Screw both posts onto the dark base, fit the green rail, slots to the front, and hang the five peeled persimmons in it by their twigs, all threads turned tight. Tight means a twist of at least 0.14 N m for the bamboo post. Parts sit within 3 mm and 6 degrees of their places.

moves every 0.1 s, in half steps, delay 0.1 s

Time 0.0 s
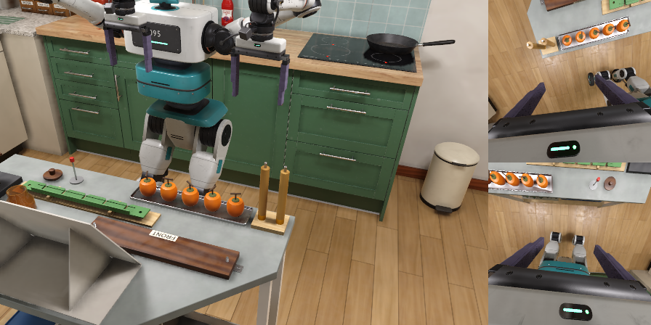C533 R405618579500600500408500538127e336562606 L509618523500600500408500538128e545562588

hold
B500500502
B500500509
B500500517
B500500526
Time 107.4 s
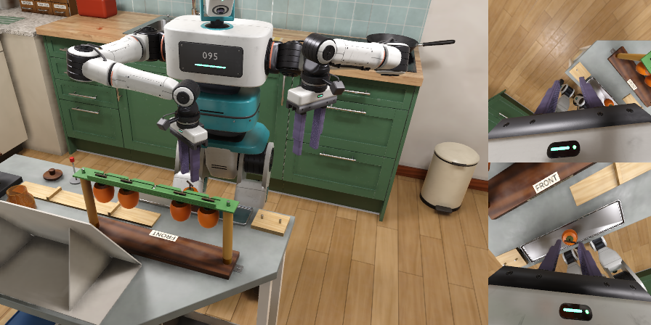C533 R460675505500600500437500577042e388596522 L541636482500600499419499441050e600586525

R498518498500502500500
R496534497500504500500
R498534500
R500524500
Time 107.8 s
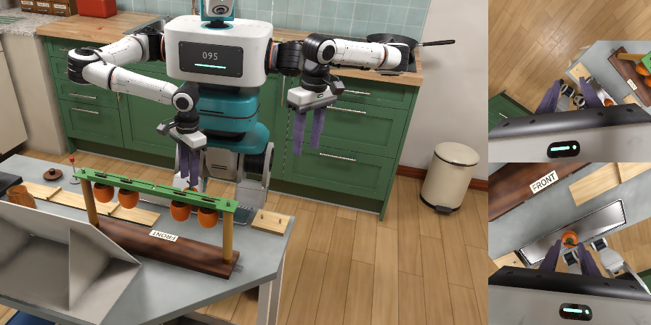C533 R460680504500600500438500578042e388598522 L541636482500600500419500441050e600586525

R500514502
R500504500
hold
R500498500500500500497
hold
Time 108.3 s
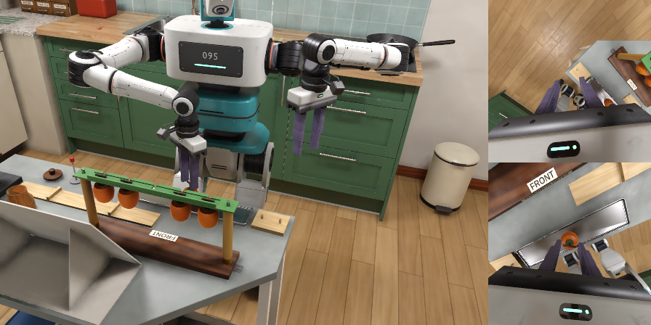C533 R460682504500600500438500578042e389600522 L541636482500600500419500441050e600586525

R500500500
hold
R500500500500500500497
R500500500
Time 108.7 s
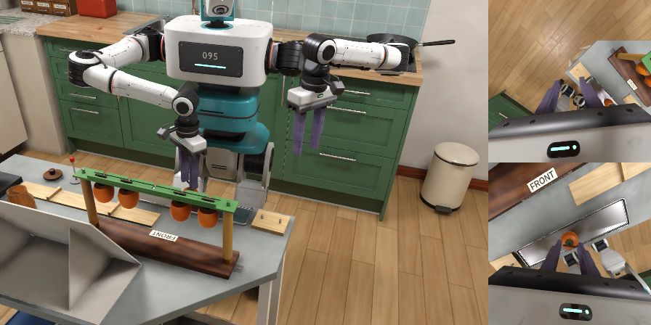C533 R460682504500600500438500578036e389600522 L541636482500600500419500441050e600586525

R500500500500500500497
hold
R500500500500500500497
hold
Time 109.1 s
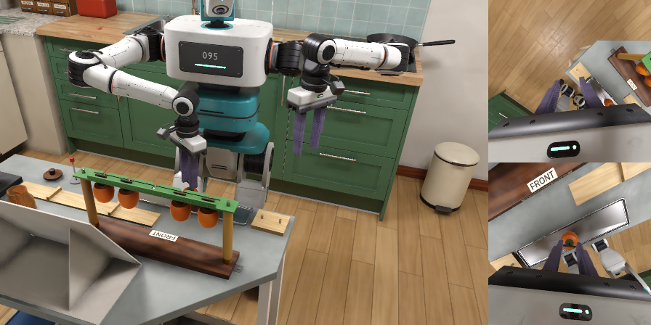C533 R460682504500600500438500578031e389600522 L541636482500600500419500441050e600586525

R500500500500500500497
hold
R500496500500500500497
R500478500500500500497
R500456500500500500497
R500448500
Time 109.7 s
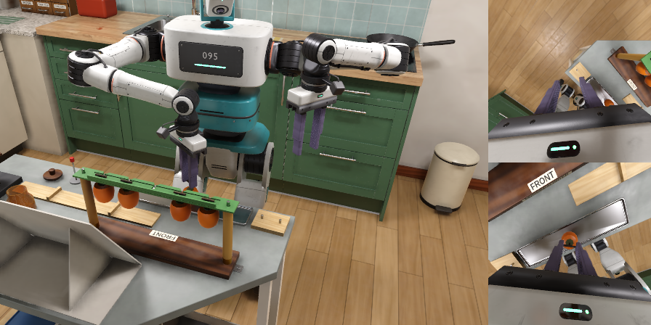C533 R460680504500600500438500578030e388599522 L541636482500600500419500441050e600586525

R500452500500500500497
R500470500
hold
R500500500500500500497
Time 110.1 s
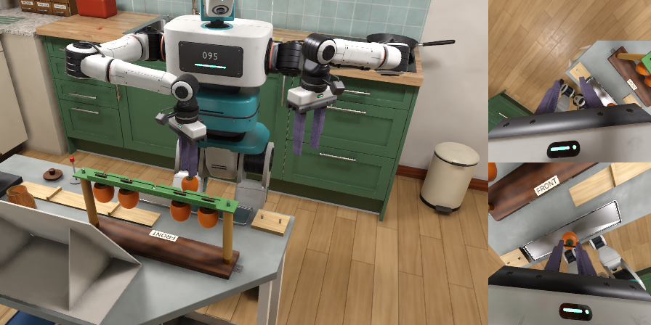C533 R460671505500600500438500578029e388594523 L541636482500600500419500441050e600586525

hold
R499496496500498500500
R493480481500488500500
R486462463500478500500
R479446447500468500500
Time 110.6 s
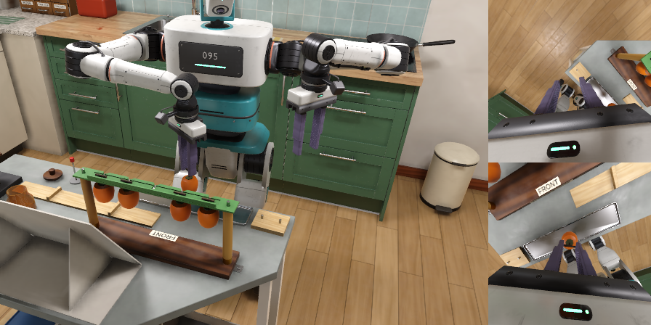C533 R459669503500600500435500576029e388593523 L541636482500600500419500441050e600586525

R475436437500462500500
R474434432500460500500
R474440430500460500500
R475454424498462500500
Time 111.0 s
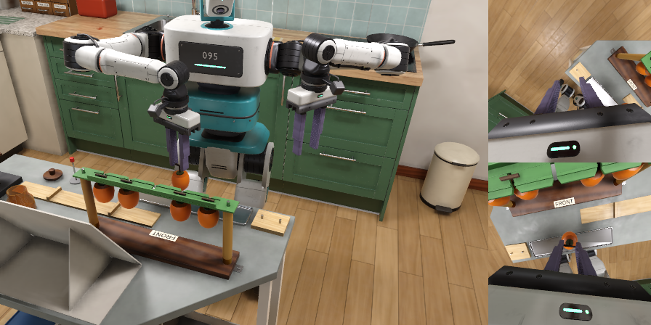C533 R454656490500600500417500556029e387589524 L541636482500600500419500441050e600586525

R474472420498466500500
R476488429500474500500
R480496442500482502500
R487500459
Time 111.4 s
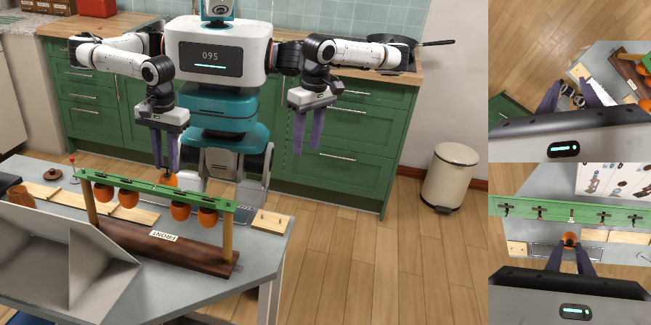C533 R449649474500600501406500535029e392588522 L541636482500600499419500441050e600586525

R490500474
R496500487498500500500
hold
hold
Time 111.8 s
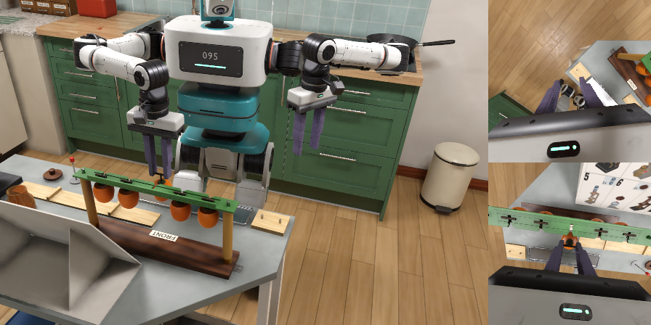C533 R447649467500600500405500531029e395588521 L541636482500600500419500441050e600586525

R500498500
hold
hold
hold
R496500487500498500500
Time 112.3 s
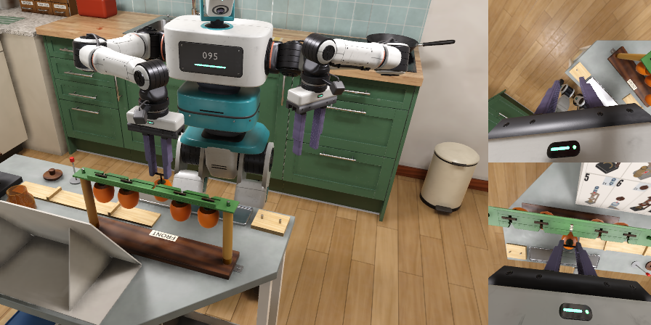C533 R447649467500600500405500531029e395588521 L541636482500600500419500441050e600586525

R493500472
R493500468
R493500470
R491500470
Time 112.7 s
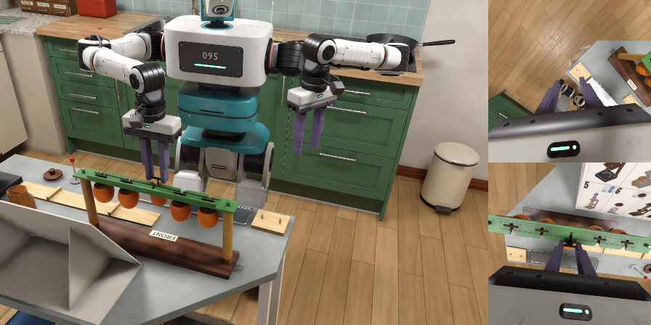C533 R446649462500600500405500530029e398589520 L541636482500600500419500441050e600586525

R489500472
R492504478
R496508487500500500513
R499506494
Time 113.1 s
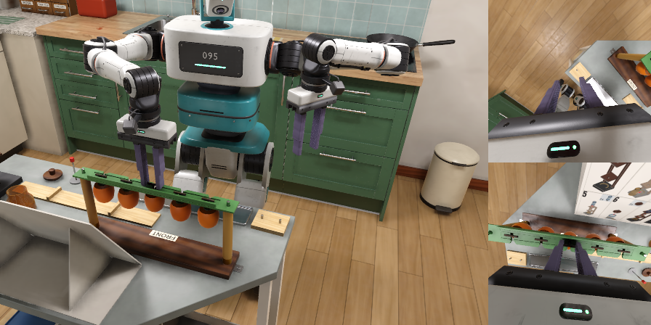C533 R444650456500600500405500530029e402589519 L541636482500600500419500441050e600586525

hold
hold
hold
hold
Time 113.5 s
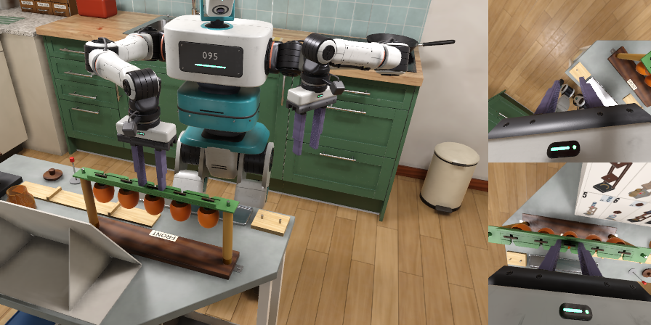C533 R444650456500600500405500530042e403590518 L541636482500600500419500441050e600586525

hold
hold
R500474500
R500446500
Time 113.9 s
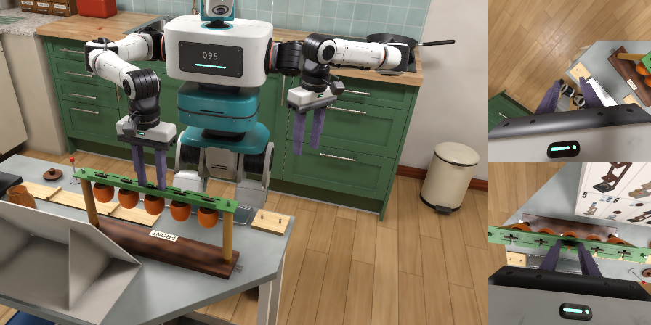C533 R444650456500600501405500530042e403590518 L541636482500600500419500441050e600586525

R500424500
R500416500
R500420500
R500432500
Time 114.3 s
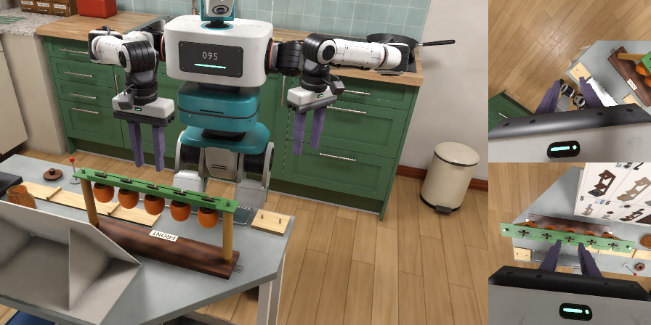C533 R444633456500600500405500530042e406583519 L541636482500600500419500441050e600586525

R500448500
R500464500
R500480500
hold
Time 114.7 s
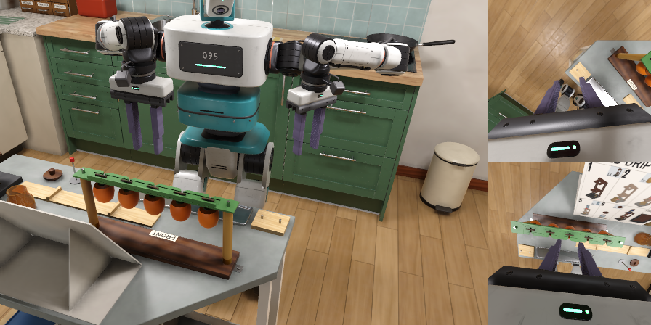C533 R444623456500600500405500530042e411577520 L541636482500600500419500441050e600586525

hold
hold
hold
hold
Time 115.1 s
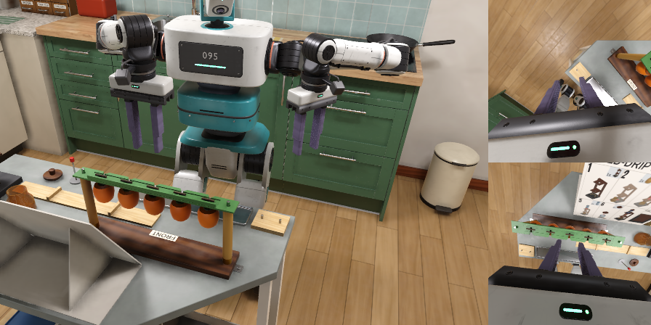C533 R444623456500600500405500530042e412577520 L541636482500600500419500441050e600586525

hold
hold
hold
hold
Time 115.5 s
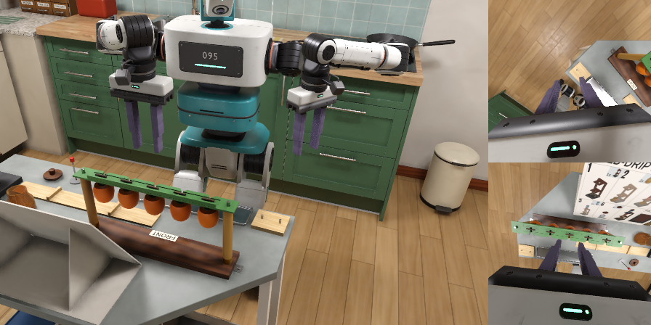C533 R444623456500600500405500530042e412577520 L541636482500600500419500441050e600586525

done
